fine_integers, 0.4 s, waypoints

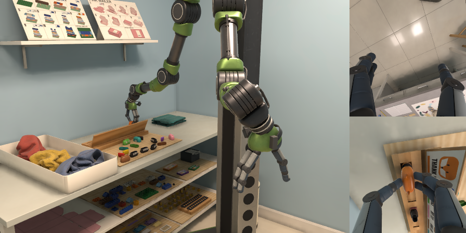R 286 -716 92, -3 5 -100, -50 87 6, 19, tips 0 -17 144, 12 19 146, -12 19 146. L 253 740 271, 0 0 -100, -100 0 0, 126, tips 0 75 145, 12 -74 147, -12 -74 147. Base. Camera 732 1392 632, -33 -92 -23, -94 34 -1
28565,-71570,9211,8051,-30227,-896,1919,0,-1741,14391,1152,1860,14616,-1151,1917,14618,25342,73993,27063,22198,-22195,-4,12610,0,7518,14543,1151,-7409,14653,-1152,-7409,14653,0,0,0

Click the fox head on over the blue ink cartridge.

28543,-71536,6226,7944,-30262,-883,416,0,879,13168,1152,-545,13549,-1151,-473,13620,25343,74063,27019,22206,-22203,-1,12610,0,7519,14542,1152,-7410,14652,-1151,-7410,14652,-17,-25,0
